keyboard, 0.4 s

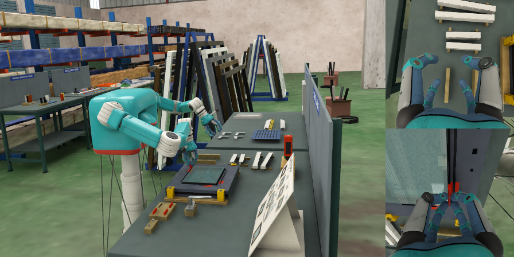R -42 619 1872, 9 100 -2, -49 6 87, 8, tips 0 -12 123, 10 0 123, 0 10 123, -12 0 123. L 117 536 2208, 57 81 -13, 42 -42 -80, 60, tips 0 37 123, 37 0 123, 0 -36 123, -37 0 123. Base. Camera 712, -1 22 97, 100 5 0

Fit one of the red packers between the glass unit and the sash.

R> d1 f9 x8
